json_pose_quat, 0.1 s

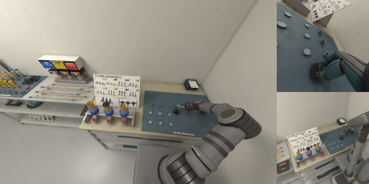R 499 -128 832, 0 0 -100, 67 74 0, 11, tips 13 27 105, 18 51 106, 3 50 106. Base. Camera 19 167 1551, 68 8 -73, 11 -99 0
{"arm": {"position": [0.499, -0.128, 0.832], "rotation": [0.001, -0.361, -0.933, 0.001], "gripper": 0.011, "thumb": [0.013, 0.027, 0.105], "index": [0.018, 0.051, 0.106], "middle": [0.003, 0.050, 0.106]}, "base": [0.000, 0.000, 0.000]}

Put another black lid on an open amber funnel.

{"arm": {"position": [0.499, -0.127, 0.843], "gripper": 0.000, "thumb": [0.013, 0.034, 0.103], "index": [0.018, 0.046, 0.104], "middle": [0.003, 0.047, 0.105]}}
